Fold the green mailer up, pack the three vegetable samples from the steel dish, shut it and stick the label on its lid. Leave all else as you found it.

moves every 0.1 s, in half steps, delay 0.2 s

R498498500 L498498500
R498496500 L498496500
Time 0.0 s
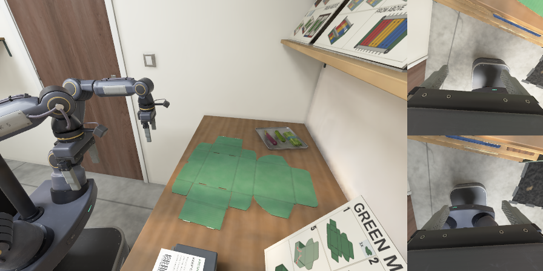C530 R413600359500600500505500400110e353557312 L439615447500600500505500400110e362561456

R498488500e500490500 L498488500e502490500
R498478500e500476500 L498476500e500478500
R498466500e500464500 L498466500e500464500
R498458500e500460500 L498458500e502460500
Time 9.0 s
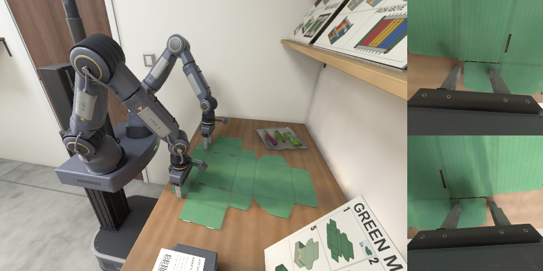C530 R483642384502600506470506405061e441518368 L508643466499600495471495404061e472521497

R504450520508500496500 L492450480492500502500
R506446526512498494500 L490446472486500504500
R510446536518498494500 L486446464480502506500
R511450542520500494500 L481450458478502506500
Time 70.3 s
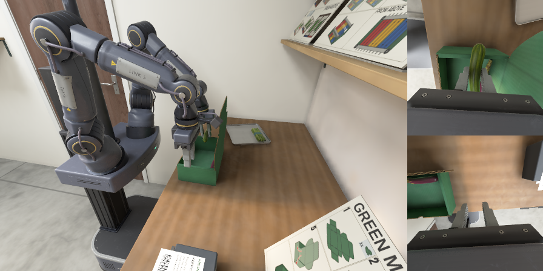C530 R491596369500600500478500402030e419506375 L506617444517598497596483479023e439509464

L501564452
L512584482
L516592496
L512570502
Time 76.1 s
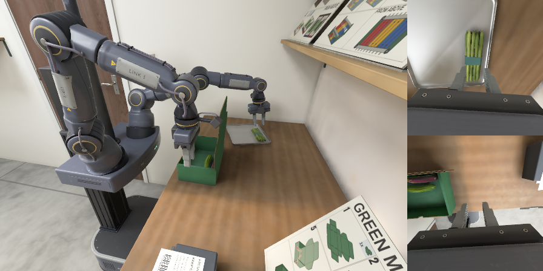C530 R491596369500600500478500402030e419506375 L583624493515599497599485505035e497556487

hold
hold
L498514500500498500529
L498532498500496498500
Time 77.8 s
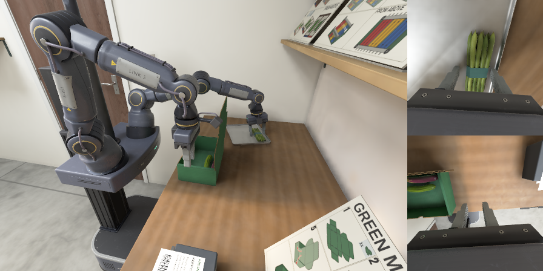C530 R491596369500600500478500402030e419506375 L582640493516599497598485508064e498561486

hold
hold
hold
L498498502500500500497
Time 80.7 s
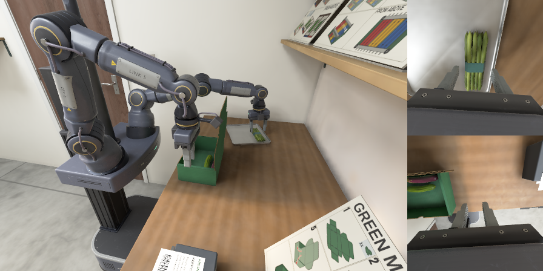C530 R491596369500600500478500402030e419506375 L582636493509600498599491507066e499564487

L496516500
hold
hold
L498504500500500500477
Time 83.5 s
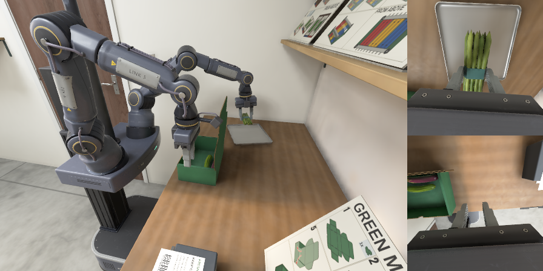C530 R491596369500600500478500402030e419506375 L560616494512599497599488499046e482532483

L354490498502512510500
L362496482502514508500
L377506454504514510500
L387514425504514510500
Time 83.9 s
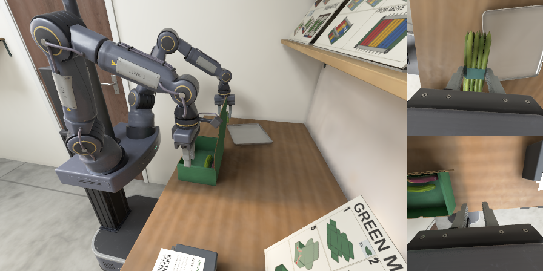C530 R491596369500600500478500402030e419506375 L529613494507600498599493489046e462514485

L403516401504512508500
L425512391502510506500
L444508377
L456506371
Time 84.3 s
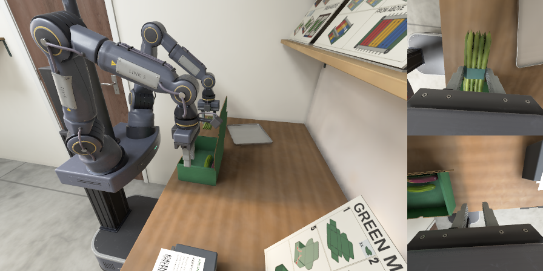C530 R491596369500600500478500402030e419506375 L508616478502600500598498479046e448507483

L462504364
L466502362
L468504366e479522420
L470512378
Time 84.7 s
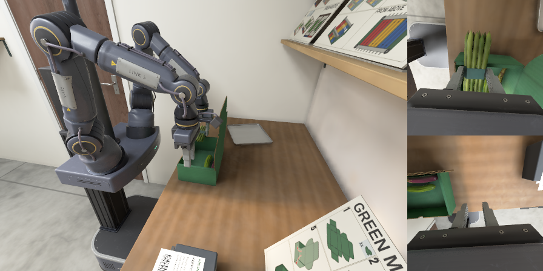C530 R491596369500600500478500402030e419506375 L499618450500600500598500478046e442508470

L479538414
L487566452
L496588482
L500592498
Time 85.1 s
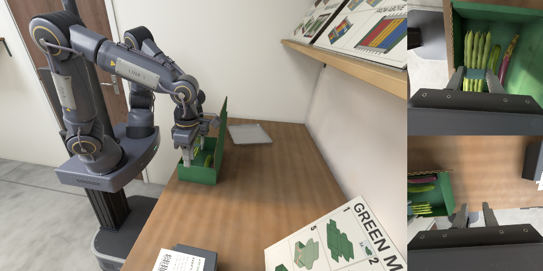C530 R491596369500600500478500402030e419506375 L494623428500600501598500478046e439513455

L500568504
L498540504500500500500
L498516502
hold
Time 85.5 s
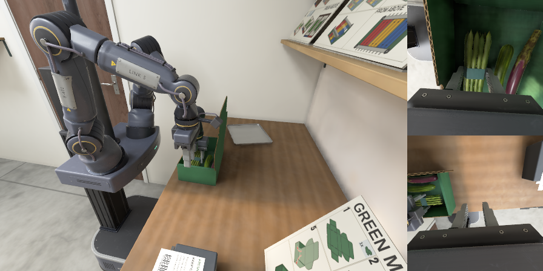C530 R491596369500600500478500402030e419506375 L494640426500600500598500478046e447521447

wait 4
L500498504
hold
hold
hold
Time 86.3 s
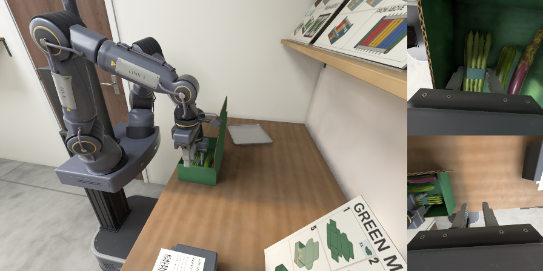C530 R491596369500600500478500402030e419506375 L494641427500600500598500478046e448522446

L498500502500500500509
hold
hold
hold
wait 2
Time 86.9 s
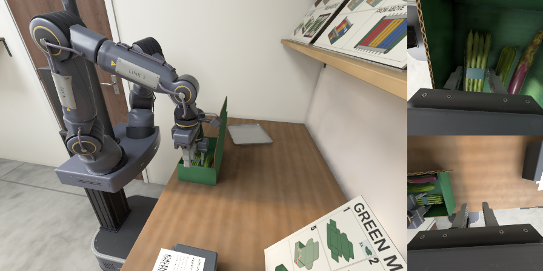C530 R491596369500600500478500402030e419506375 L494641427500600501598500478055e448522446

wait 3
L500496502
R502476510 L500474502
R506438526 L498432500
R510410538 L498404500
R511400542 L498396504
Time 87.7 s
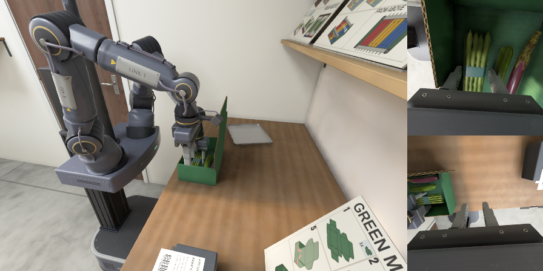C530 R492592370500600500478500402030e419506375 L494638427500600501598500478055e447521447

R515406542 L502416514496512498500
R519412546 L506444528492532496500
R527424554 L509470542490550494500
R537440562 L509488550488562492500
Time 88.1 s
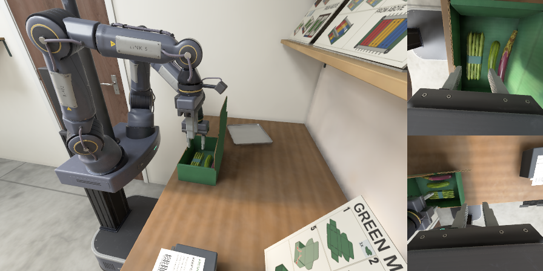C530 R495572378501600500478500402030e416505377 L494619428501600498596498472055e439512456

R547460567 L509496554486566490500
R557478577 L509498556486566490500
R561488583 L509496556486566490500
R563492583 L507498554486566492500
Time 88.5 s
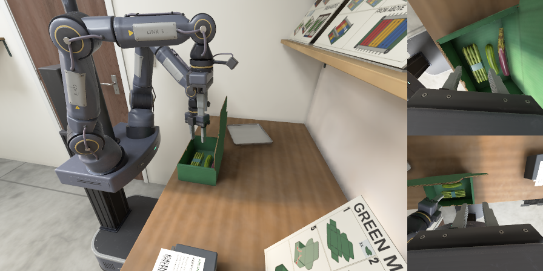C530 R503561392500600500478500402030e423506383 L496616439504599488574489434055e442507473

R565492581500500500500 L507498554488568492500
R565492581 L507496554488566490500
R549494563 L507496554486566490500
R522498532 L505498554486568492500
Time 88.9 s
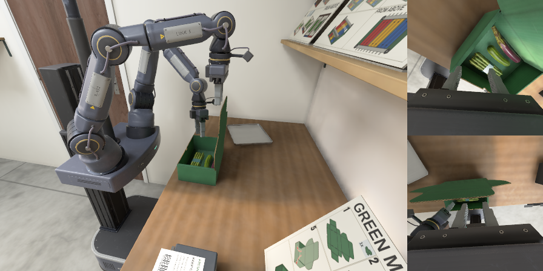C530 R517559409500600500478500402030e439512394 L498616450502597476533477408055e447506491

L505508548488560492500
L502528538490548492500
L500534522494530496500
L498520510498514498500
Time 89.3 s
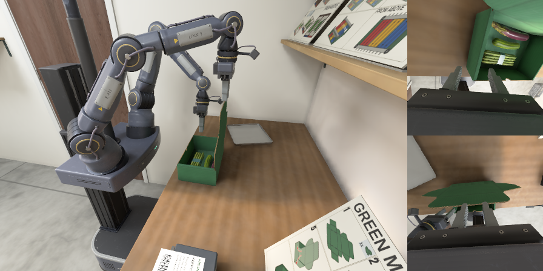C530 R522559416500600500478500402030e447518400 L500617461495594467489467406055e450508503

hold
hold
hold
hold
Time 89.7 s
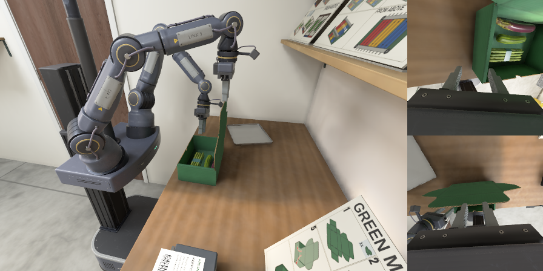C530 R522559415500600500478500402030e447517400 L500621463493594466479465408055e454510505

hold
L498500496
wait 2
L498498500
hold
R496502500
R496516498 L496506498
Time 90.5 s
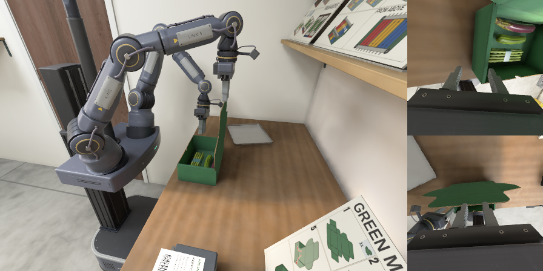C530 R522559415500600500478500402030e447517400 L500621463493594466479466408055e454510504

R494528498 L496514498
R488528500 L496518498
R480520502 L498516498
R470512504
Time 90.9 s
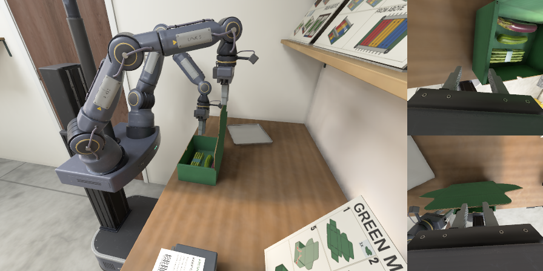C530 R522563415500600500478500402030e446517400 L500623463493594466479466408055e455510504

R462514506 L498506500
R454524509
R446538511
R448556509
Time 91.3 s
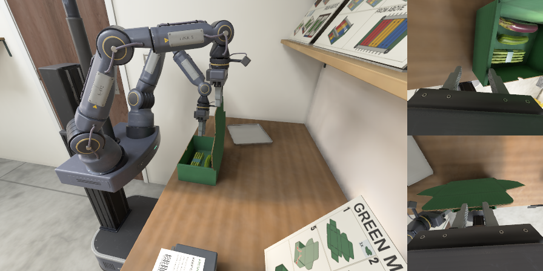C530 R517564416501600500478500402030e440513398 L500624463493594466479465409055e456511504

R458574507
R470578504e480492500 L498506500504500502500
R476566504
R488564502
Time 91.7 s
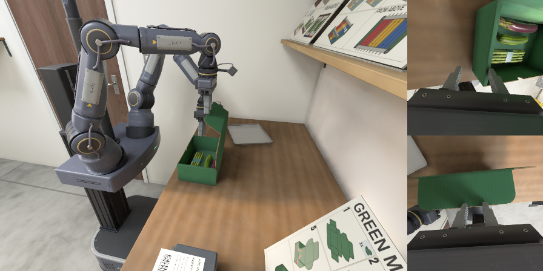C530 R506574419500600500478500402030e432508395 L500624463493593465480465409056e456511504

R500564498
R512564496
R524560494
R534554492
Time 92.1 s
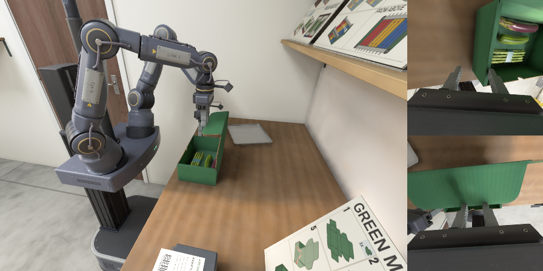C530 R504586419500600500478500402030e432508396 L500624463492594466480465409055e456511504

R532544490 L498500500
R484522494 L502478504
R436498493504500498500 L506452510500500500500
R424486465512500496500 L516444526494500500500
